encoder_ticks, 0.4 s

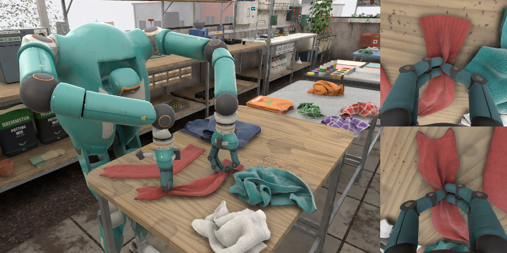R joints 82 40 -83 84 83 -73 -74, 489 -100 816, 0 0 -100, -73 68 0, 0, tips 0 -6 139, 12 10 143, -12 10 143. L joints 92 32 -98 64 -80 66 58, 550 102 816, 0 0 -100, 99 16 0, 0, tips 0 6 138, 12 -9 142, -12 -10 142. Torso joints 482. Base. Camera 1034 -534 1317, -65 65 -39, 71 71 -1
2981,2498,1099,3008,2992,1212,1201,0,0,-6,139,12,10,143,-12,10,143,3090,2415,934,2782,1133,2794,2711,0,0,6,138,12,-9,142,-12,-10,142,482,0,0,2048

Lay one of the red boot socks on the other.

2981,2497,1099,3007,2992,1212,1201,18,0,-19,144,12,19,146,-12,18,146,3089,2414,934,2780,1133,2794,2710,17,0,19,145,12,-19,146,-12,-19,147,482,0,0,2048
